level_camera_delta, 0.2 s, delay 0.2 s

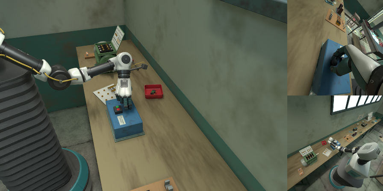R -85 652 788, 0 100 0, 3 0 -100, 24, tips 14 27 124, 25 65 126, 6 65 125, -10 43 56, -22 42 51. Base. Camera 747, -1 60 80, 100 1 0

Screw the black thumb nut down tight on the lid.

R501500500500408499507t500497500i500503500m500504500r500500501l500500500 B500500500
